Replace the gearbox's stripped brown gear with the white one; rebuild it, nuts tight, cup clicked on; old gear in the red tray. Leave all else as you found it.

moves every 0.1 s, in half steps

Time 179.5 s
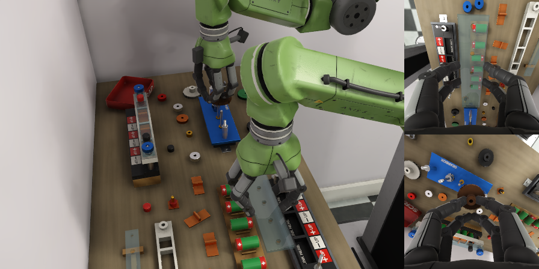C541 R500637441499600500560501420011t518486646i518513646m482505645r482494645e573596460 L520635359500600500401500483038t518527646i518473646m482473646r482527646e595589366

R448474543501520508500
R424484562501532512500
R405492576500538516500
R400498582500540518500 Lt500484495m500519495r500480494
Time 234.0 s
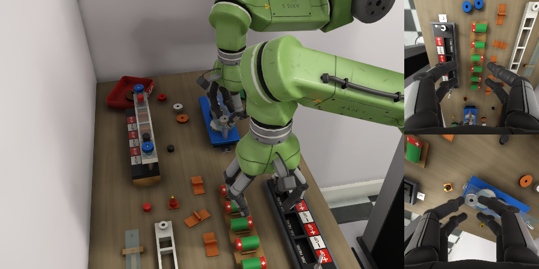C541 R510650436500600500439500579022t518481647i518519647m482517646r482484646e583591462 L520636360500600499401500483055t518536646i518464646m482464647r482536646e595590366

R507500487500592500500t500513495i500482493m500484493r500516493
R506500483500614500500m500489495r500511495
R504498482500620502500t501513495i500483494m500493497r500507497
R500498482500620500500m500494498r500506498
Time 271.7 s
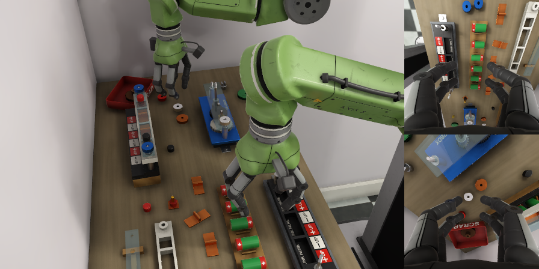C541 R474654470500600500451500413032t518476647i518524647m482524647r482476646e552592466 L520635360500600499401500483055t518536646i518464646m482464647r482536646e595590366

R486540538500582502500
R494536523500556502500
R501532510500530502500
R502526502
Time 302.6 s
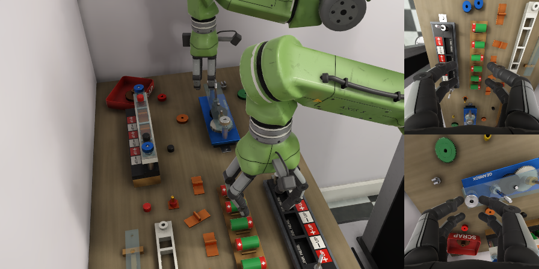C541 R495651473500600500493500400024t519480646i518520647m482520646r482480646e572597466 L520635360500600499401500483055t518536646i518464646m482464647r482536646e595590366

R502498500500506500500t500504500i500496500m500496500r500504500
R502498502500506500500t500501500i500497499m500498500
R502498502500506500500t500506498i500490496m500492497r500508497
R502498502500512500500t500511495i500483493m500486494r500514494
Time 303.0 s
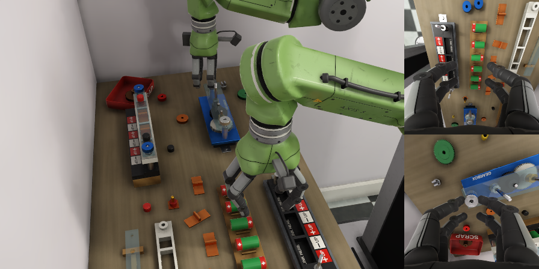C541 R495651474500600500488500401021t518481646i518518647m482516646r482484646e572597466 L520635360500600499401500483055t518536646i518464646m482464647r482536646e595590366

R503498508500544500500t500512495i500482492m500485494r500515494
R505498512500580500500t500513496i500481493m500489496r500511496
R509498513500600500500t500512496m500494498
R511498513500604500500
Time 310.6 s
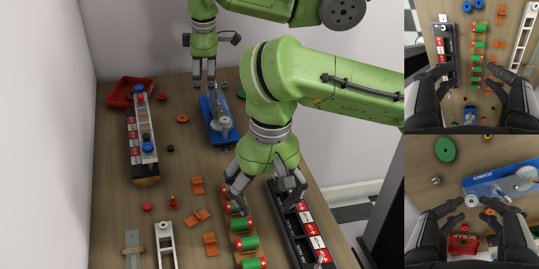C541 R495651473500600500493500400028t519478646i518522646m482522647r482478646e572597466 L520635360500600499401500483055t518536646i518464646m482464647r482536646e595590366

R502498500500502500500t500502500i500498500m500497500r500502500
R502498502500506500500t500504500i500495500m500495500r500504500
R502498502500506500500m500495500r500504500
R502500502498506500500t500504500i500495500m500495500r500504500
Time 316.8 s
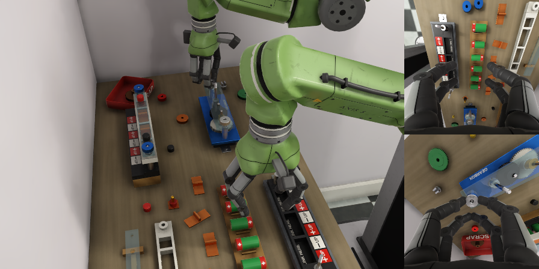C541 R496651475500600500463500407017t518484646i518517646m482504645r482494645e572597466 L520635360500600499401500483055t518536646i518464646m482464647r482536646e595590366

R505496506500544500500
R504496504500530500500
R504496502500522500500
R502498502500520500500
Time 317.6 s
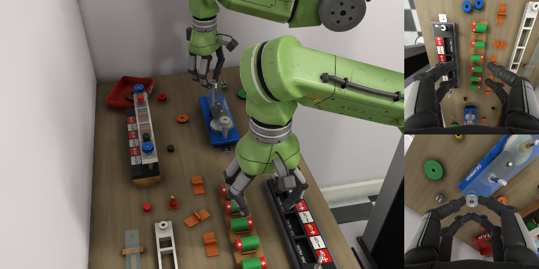C541 R496651476500600500446500416017t518484646i518517646m482504645r482494645e572598466 L520635360500600499401500483055t518536646i518464646m482464647r482536646e595590366

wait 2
Rt500514494i500479491m500480489r500520489
Rt500502499i500496499m500496499r500504499
Rt500499500i500501500m500501500r500499500
Rt500499500i500501500m500501500r500499500
Rt500499500i500502500m500501499r500499499
Rt500498499i500502499m500502499r500498499
Rt500492500i500508500m500510500r500490500
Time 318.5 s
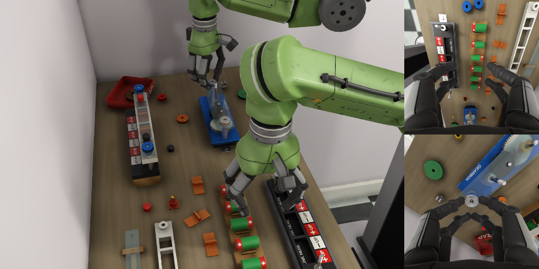C541 R496651475500600500445500416023t518481646i518520646m482507646r482491645e572598466 L520635360500600499401500483055t518536646i518464646m482464647r482536646e595590366

Rt501491501m500516501r500486501
Rt501495501i500505501m500515501r500487501
Rt500500501i500500501
R502494500t500503500i500498500
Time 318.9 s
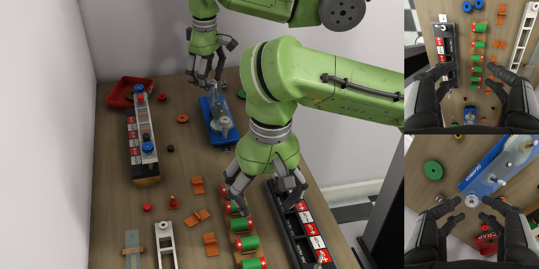C541 R496651475500600500445500416036t519474647i518526646m482522646r482478646e572598466 L520635360500600499401500483055t518536646i518464646m482464647r482536646e595590366

R502486500m500502500r500498500
R502476500
R502472500i500499500
R502476500
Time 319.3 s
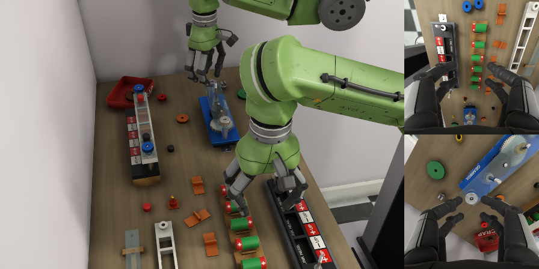C541 R496647475500600500445500416032t518476647i518524646m482524647r482476646e572597466 L520635360500600499401500483055t518536646i518464646m482464647r482536646e595590366

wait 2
R502498500
hold
Rt500498501i500501501m500502501r500499501
Rt500488503i500511503m500511503r500489503
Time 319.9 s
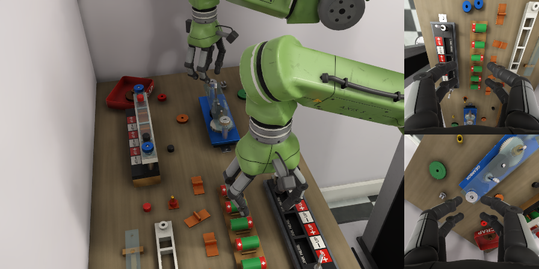C541 R496646475500600500445500416032t518476647i518524646m482524647r482476647e572597466 L520635360500600499401500483055t518536646i518464646m482464647r482536646e595590366

Rt500471504i500529504m500529504r500471504
Rt500460501i500542501m500542501r500458501
Rt500463497i500539497m500539497r500461497
hold
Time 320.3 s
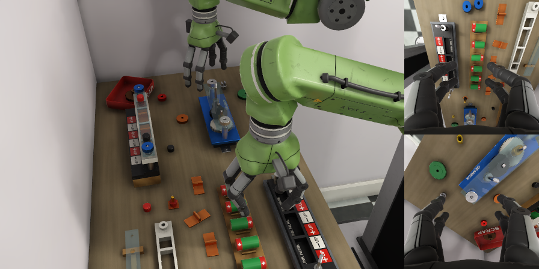C541 R496646475500600500445500416111t518436650i518563650m482563650r482437650e572597466 L520635360500600499401500483055t518536646i518464646m482464647r482536646e595590366

Rt500490497
hold
hold
R502496500t500504500i500498500m500499500r500501500
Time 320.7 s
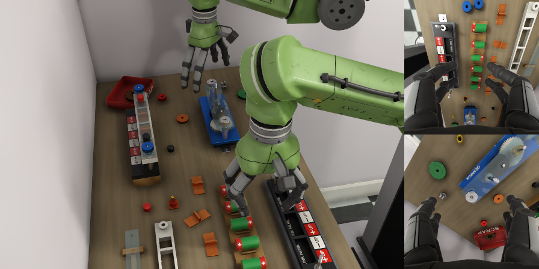C541 R496646475500600500445500416126t518426647i518573647m482573647r482427647e571597466 L520635360500600499401500483055t518536646i518464646m482464647r482536646e595590366

R502492500t500513500i500492500m500493500r500507500
R502490500i500488500m500489500r500511500
R502492502t500509499i500489499m500490499r500511499
R502492504500504500500t500506499i500490499m500490499r500510499
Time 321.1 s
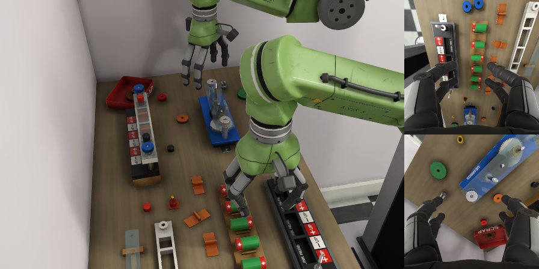C541 R496644476500600500445500416106t518439647i518562647m482563647r482437647e571596466 L520635360500600499401500483055t518536646i518464646m482464647r482536646e595590366

R505490506500508500500t500505500i500489500m500490500r500511500
R507490509500514500500t500505500i500488500m500488500r500512500
R510492515500518500500t500505500i500487499m500488500r500512500
R510494515500518500500t500506500i500488495m500489498r500512497
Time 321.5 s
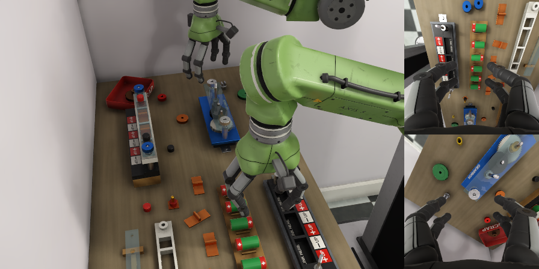C541 R497643478500600500438500422086t518446647i518548646m482550647r482451647e572596467 L520636360500600499401500483055t518536646i518464646m482464647r482536646e595590366

R510494517500518500500t500507500i500488489m500488492r500512491
R512502525500522500500t500508500i500487486m500488487r500513486
R515510531500526500500t500509496i500489489m500488486r500511487
R517516534500526500500t500509493i500489494m500489491r500510492
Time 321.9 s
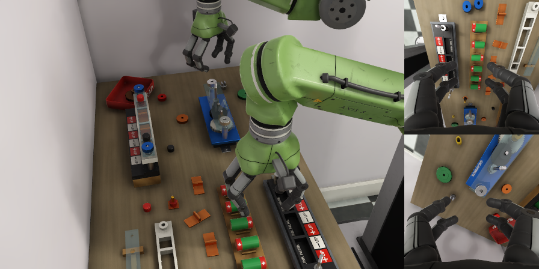C541 R499643482500600500427500432060t518456646i518531633m482534635r482467634e573597467 L520636360500600499401500483055t518536646i518464646m482464647r482536646e595590366

R518518536500526500500t500509489i500490498m500489496r500510497
R520520536500528500500t500512487i500494499m500491499r500506499
R519522532502528500500t500511491i500496500r500505500
R517528530502526500500t500508495i500498500r500503500
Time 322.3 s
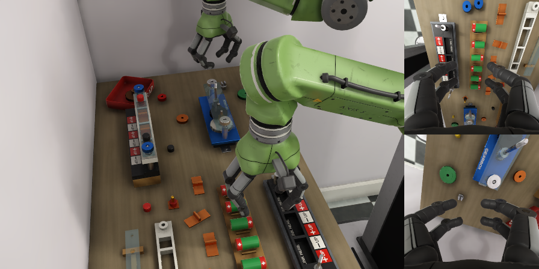C541 R503648490500600500415500447037t518470632i518523631m482523631r482476631e575598468 L520635360500600499401500483055t518536646i518464646m482464647r482536646e595590366

R517532530500526500500t500506499
R517532530500528502500t500505500
R517532530500528502500t500505500
R512530523500524500500t500505498i500496498m500496498r500504498
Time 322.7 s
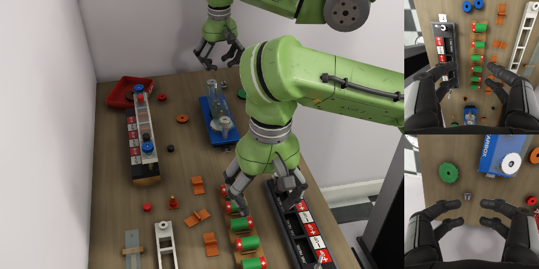C541 R506654496500600500406500465029t518477631i518522631m482522631r482478631e577599469 L520635360500600499401500483055t518536646i518464646m482464647r482536646e595590366

R509530513502520500500t500502500i500500499m500499500r500501500
R509528507502518500500i500501500
R509526505500518500500i500502501m500502501
R507522505500516500500r500499500
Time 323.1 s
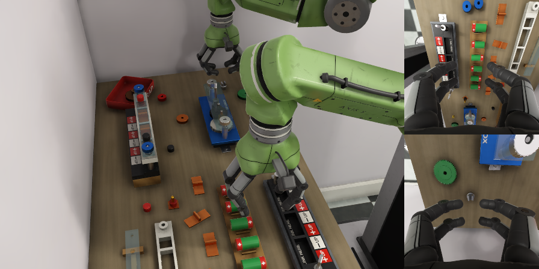C541 R507661498500600500402500478026t518479631i518521630m482521631r482479631e578600469 L520635360500600499401500483055t518536646i518464646m482464647r482536646e595590366

R504520504500512502500
R504514502
R504510502
R502508500
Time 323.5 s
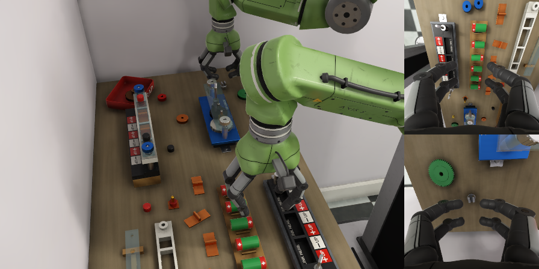C541 R508664499500600500401500484027t518479631i518522630m482521631r482479630e579600469 L520635360500600499401500483055t518536646i518464646m482464647r482536646e595590366

R500508500
hold
hold
hold
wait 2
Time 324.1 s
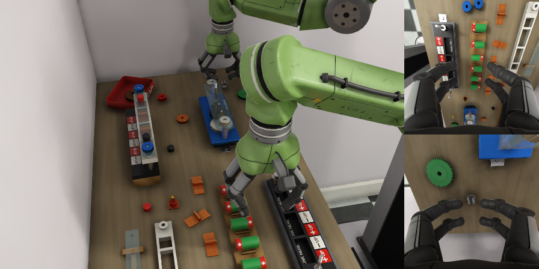C541 R507665499500600500401499483027t518479631i518522630m482521631r482479630e579601469 L520635360500600499401500483055t518536646i518464646m482464647r482536646e595590366

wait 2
R502508502
R503516506
R502524504
R502528502
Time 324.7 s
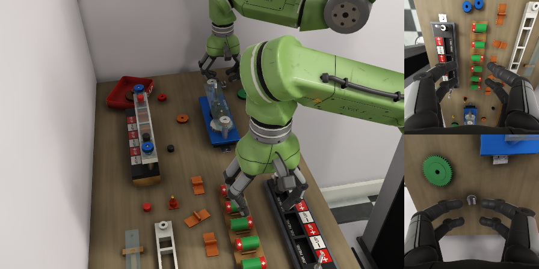C541 R508668500500600500401500483027t518479631i518522630m482521631r482479630e578601469 L520635360500600499401500483055t518536646i518464646m482464647r482536646e595590366

R500526500
R502522500
R502512498
hold
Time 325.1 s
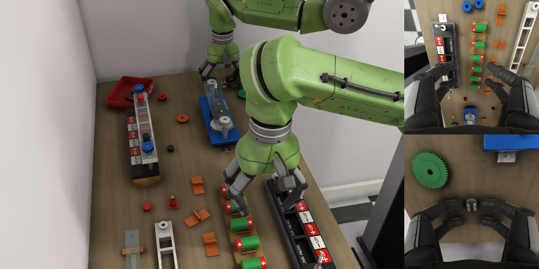C541 R508673500500600500401500483027t518479631i518522630m482521631r482479630e578601469 L520635360500600499401500483055t518536646i518464646m482464647r482536646e595590366

hold
R502500500
hold
Rt500503500i500497500m500497500r500503500
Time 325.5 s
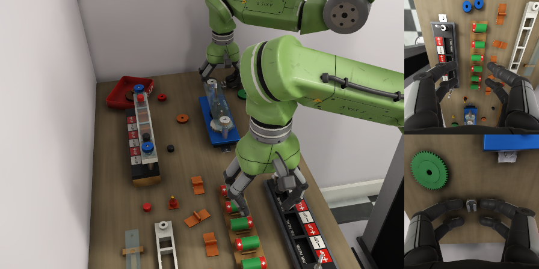C541 R508673500500600500401500483026t518479631i518522630m482521631r482479630e578601469 L520635360500600499401500483055t518536646i518464646m482464647r482536646e595590366

R502498500t500505500i500495500m500495500r500505500
Rt500505500m500495500
Ri500495500m500495500r500505500
Rt500503500i500495500m500495500r500505500
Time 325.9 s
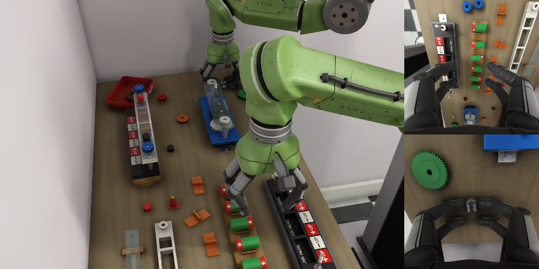C541 R508673500500600500401500483016t518484631i518516631m482516631r482484630e578601469 L520635360500600499401500483055t518536646i518464646m482464647r482536646e595590366

Ri500495500m500495500r500505500
Rt500498500i500501500m500495500r500505500
Ri500501499m500495500r500505500
Rm500495500r500505500
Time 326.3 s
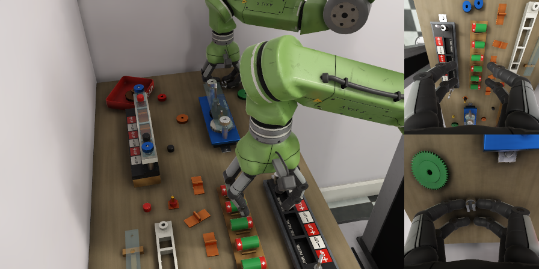C541 R508673500500600500401500483017t518483631i518516631m482510631r482490631e578601469 L520635360500600499401500483055t518536646i518464646m482464647r482536646e595590366

Rm500495500r500505500
Rm500495500r500505500
Rt500504498i500497499m500497498r500502498
Rt500508497i500492497m500493495r500506496
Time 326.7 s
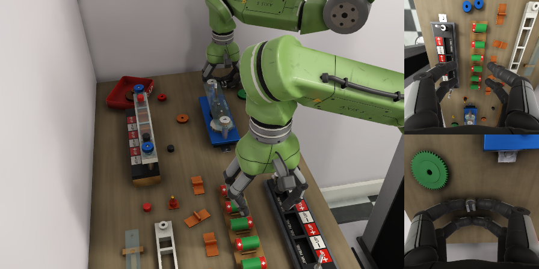C541 R508673500500600500401500483015t518484630i518515630m482506631r482493630e578601469 L520635360500600499401500483055t518536646i518464646m482464647r482536646e595590366

Rt500506500i500496501m500497500r500503500
Rt500502500i500497499m500496499r500504499
Rt500504498i500492496m500492496r500508496
Rt500508495i500487492m500487491r500513491
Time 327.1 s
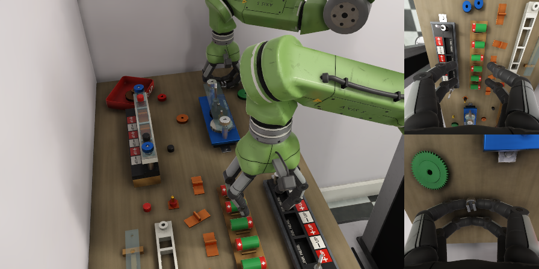C541 R508673500500600500401500483013t518486631i518515630m482506631r482494631e578601469 L520635360500600499401500483055t518536646i518464646m482464647r482536646e595590366

Rt500508495i500488493r500512492
R502496500t500509495i500487494m500486492r500513492
R502480500
R502460498
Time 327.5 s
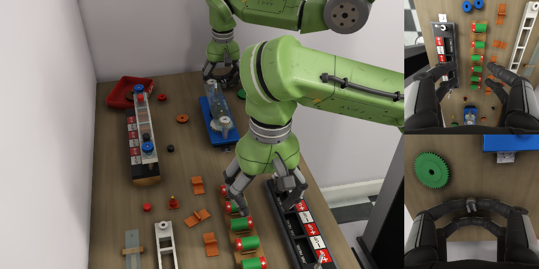C541 R508671500499600500401499483012t518486631i518514630m482505631r482494631e578601469 L520635360500600499401500483055t518536646i518464646m482464647r482536646e595590366

R501434486500506500500
R501416470500512498500
R501406444500520498500
R500408420500526498500
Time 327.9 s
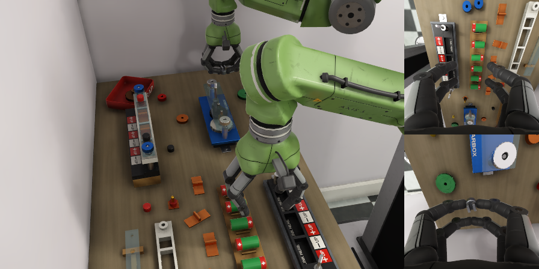C541 R507654492500600500400500493012t518486631i518514630m482505631r482494631e580600467 L520635360500600499401500483055t518536646i518464646m482464647r482536646e595590366

R500418400500530500500
R499428390500530500500
R498442382498530498500
R496454378498530498500
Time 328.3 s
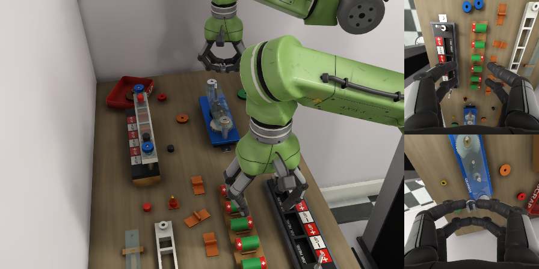C541 R507641470500600501401500514012t518486631i518514630m482505631r482494631e582599465 L520635360500600499401500483055t518536646i518464646m482464647r482536646e595590366

R496474378498530500500
R499496386498528500500
R501522411498524498500
R501540444498518498500
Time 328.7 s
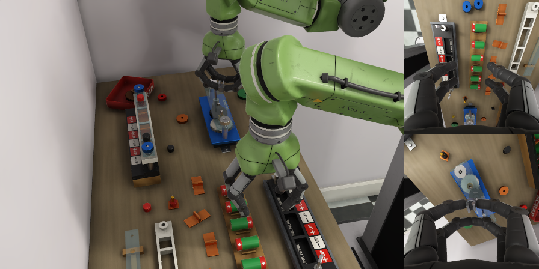C541 R507642449500600501405500532012t518486631i518514630m482505631r482494631e579599463 L520636360500600499401500483055t518536646i518464646m482464647r482536646e595590366

R501546474498510500500
R501542492
R502534500
R502524502
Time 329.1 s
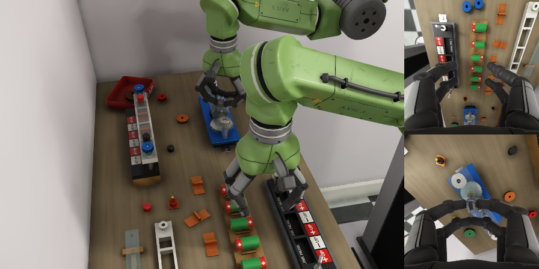C541 R506650447500600500406500535012t518486631i518514630m482505631r482494631e580601462 L520635360500600499401500483055t518536646i518464646m482464647r482536646e595590366

R502514500
hold
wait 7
R502498502
hold
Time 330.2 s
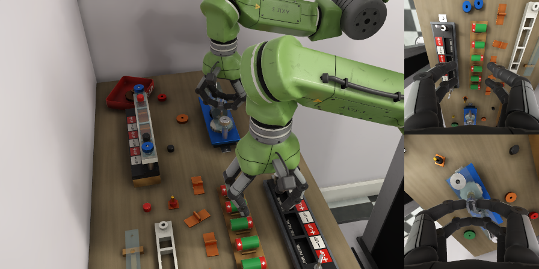C541 R506651447500600500406500535012t518486631i518514630m482505631r482494631e581601462 L520636360500600499401500483055t518536646i518464646m482464647r482536646e595590366

hold
R502500502
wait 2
R502502498
R504508498
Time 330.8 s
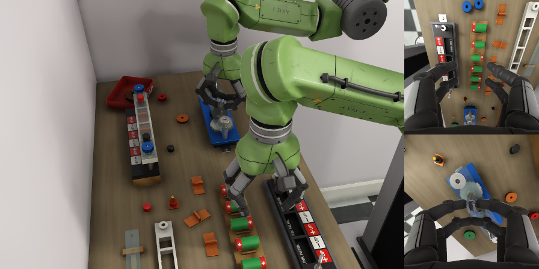C541 R506652447500600500406500535012t518486631i518514630m482505631r482494631e581601463 L520635360500600499401500483055t518536646i518464646m482464647r482536646e595590366

R504512498
R502512500
R500508500
hold
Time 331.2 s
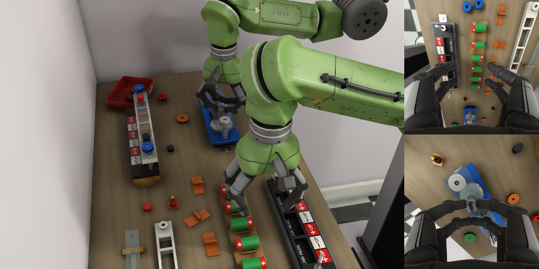C541 R507654447500600500406500535012t518486630i518514630m482505631r482494631e581601463 L520635360500600499401500483055t518536646i518464646m482464647r482536646e595590366

hold
hold
R502502500
R502506500
hold
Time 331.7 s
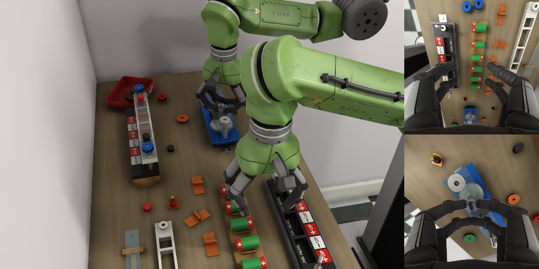C541 R507655447500600500406500535012t518486630i518514630m482505631r482494631e581601463 L520635360500600499401500483055t518536646i518464646m482464647r482536646e595590366

R502502500
hold
hold
Rt500506497i500490495m500490494r500511494
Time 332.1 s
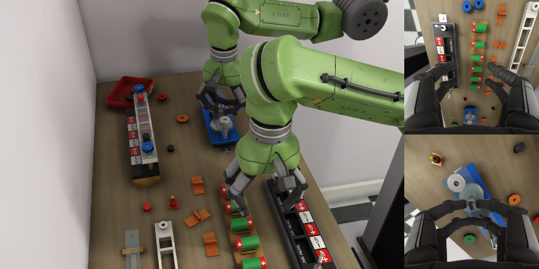C541 R507655447500600500406500535012t518486630i518514630m482505631r482494631e582601463 L520635360500600499401500483055t518536646i518464646m482464647r482536646e595590366

Rt500502499i500496498m500496498r500504498
Rt500499500i500501500m500501500r500499500
Rt500499500
Rt500498500i500502500m500502500r500498500
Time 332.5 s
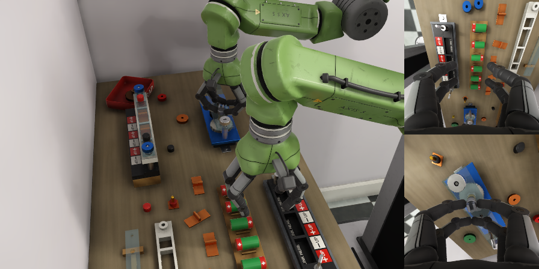C541 R507655447500600500406500535015t518485631i518516631m482506631r482492631e582601463 L520635360500600499401500483055t518536646i518464646m482464647r482536646e595590366

Rt500498500i500502500m500502500r500498500
Rt500495500i500505500m500507500r500493500
Rt500494499i500506499m500514499r500489499
Rt500497500i500504500m500515499
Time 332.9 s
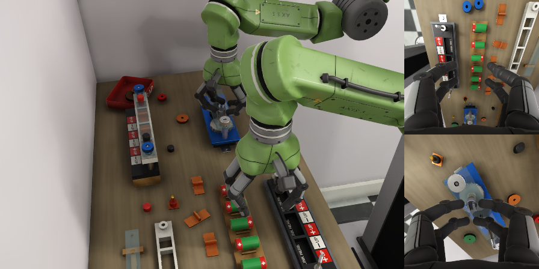C541 R507655447500600500406500535024t518480631i518520631m482512630r482487631e582601463 L520635360500600499401500483055t518536646i518464646m482464647r482536646e595590366

Rt500501500i500501500m500513499
Ri500498500m500510500
Rm500506501
R502498502i500498500m500503501
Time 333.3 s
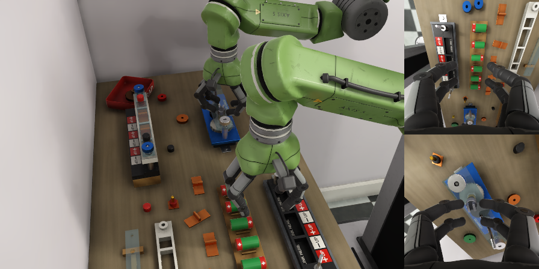C541 R507655447500600500406500535023t518481631i518520630m482524629r482481630e581601463 L520636360500600499401500483055t518536646i518464646m482464647r482536646e595590366

R502488502m500501502
R502476502m500499502
R502468502m500496501
R502470502m500495500
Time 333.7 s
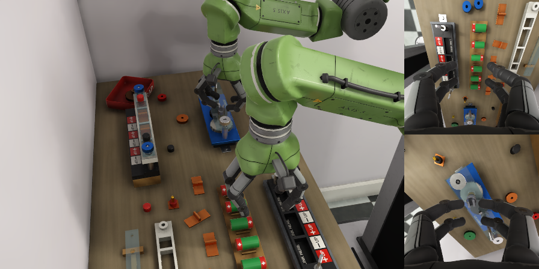C541 R507651447500600500406500534022t518481631i518519630m482524631r482481630e581601463 L520636360500600499401500483055t518536646i518464646m482464647r482536646e595590366

R502480502
R502492500m500497500
hold
Rm500499500
Rt500502500i500497500m500497500r500502500
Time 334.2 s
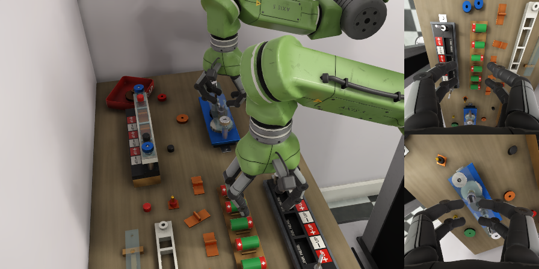C541 R507649447500600500406500535022t518481631i518519630m482519631r482481630e581601462 L520636360500600499401500483055t518536646i518464646m482464647r482536646e595590366

Rt500504500i500495500m500495500r500505500
Rt500504500m500495500
Rt500504500i500495500m500495500r500505500
Rt500503500i500495500m500495500r500505500
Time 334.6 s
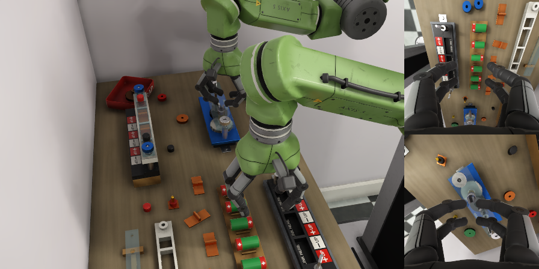C541 R507649447500600500406500535013t518485631i518514630m482514631r482485630e581601462 L520635360500600499401500483055t518536646i518464646m482464647r482536646e595590366

Rt500503500i500495500m500495500r500505500
Rt500503500i500495500m500495500r500505500
Rt500504500i500495500m500495500r500505500
Rt500504500i500495500m500495500r500505500
